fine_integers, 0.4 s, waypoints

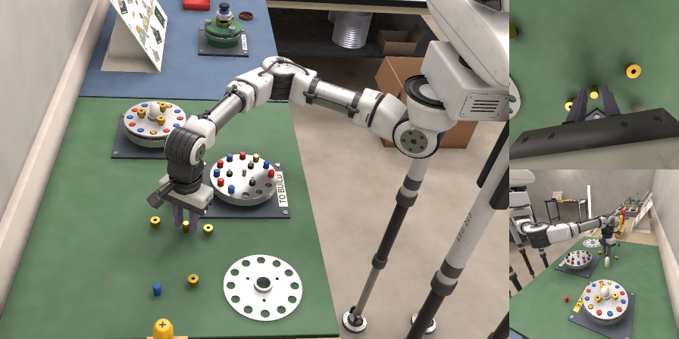R 772 114 885, 0 0 -100, 86 -52 0, 27. Base. Camera 743 895 1729, -11 -75 -65, -99 7 8
77197,11356,88474,27315,15442,37,2662,0,0,0

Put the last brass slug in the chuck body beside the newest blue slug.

77205,11333,88483,27340,15459,-11,0,-20,-14,-1
